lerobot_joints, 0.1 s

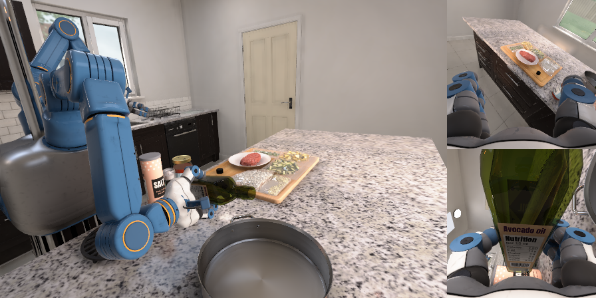R joints 99 61 -8 74 79 103 8, 113 -636 170, 99 9 -7, -4 -24 -97, 48, tips 0 -35 115, 15 36 117, -15 36 117. L joints -11 31 -15 146 -51 -59 105, 417 18 320, 60 -73 -32, -65 -68 33, 115, tips 0 72 116, 15 -71 117, -15 -71 117. Torso joints 406. Camera -247 -989 420, 76 59 -29, 59 -80 -7
{"right_j1.pos": 99.5, "right_j2.pos": 60.9, "right_j3.pos": -7.7, "right_j4.pos": 74.4, "right_j5.pos": 78.6, "right_j6.pos": 102.5, "right_j7.pos": 8.3, "right_grip.pos": 42, "right_thumb_x.pos": 0.0, "right_thumb_y.pos": -34.9, "right_thumb_z.pos": 114.9, "right_index_x.pos": 15.2, "right_index_y.pos": 36.2, "right_index_z.pos": 117.0, "right_middle_x.pos": -15.4, "right_middle_y.pos": 35.9, "right_middle_z.pos": 117.1, "left_j1.pos": -10.6, "left_j2.pos": 30.6, "left_j3.pos": -15.0, "left_j4.pos": 145.8, "left_j5.pos": -51.0, "left_j6.pos": -59.2, "left_j7.pos": 105.2, "left_grip.pos": 100, "left_thumb_x.pos": 0.0, "left_thumb_y.pos": 72.0, "left_thumb_z.pos": 115.6, "left_index_x.pos": 15.2, "left_index_y.pos": -70.7, "left_index_z.pos": 117.3, "left_middle_x.pos": -15.2, "left_middle_y.pos": -70.7, "left_middle_z.pos": 117.3, "t1.pos": 406.2}

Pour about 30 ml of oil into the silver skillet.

{"right_j1.pos": 101.5, "right_j2.pos": 61.3, "right_j3.pos": -4.8, "right_j4.pos": 74.3, "right_j5.pos": 77.4, "right_j6.pos": 101.6, "right_j7.pos": 12.2, "right_grip.pos": 29, "right_thumb_x.pos": 0.0, "right_thumb_y.pos": -12.8, "right_thumb_z.pos": 105.1, "right_index_x.pos": 15.3, "right_index_y.pos": 15.8, "right_index_z.pos": 109.9, "right_middle_x.pos": -15.3, "right_middle_y.pos": 15.7, "right_middle_z.pos": 109.9, "left_j1.pos": -10.5, "left_j2.pos": 30.4, "left_j3.pos": -14.9, "left_j4.pos": 145.9, "left_j5.pos": -51.1, "left_j6.pos": -59.0, "left_j7.pos": 105.3, "left_grip.pos": 100, "left_thumb_x.pos": 0.0, "left_thumb_y.pos": 72.0, "left_thumb_z.pos": 115.6, "left_index_x.pos": 15.2, "left_index_y.pos": -70.7, "left_index_z.pos": 117.3, "left_middle_x.pos": -15.2, "left_middle_y.pos": -70.7, "left_middle_z.pos": 117.3, "t1.pos": 405.4}
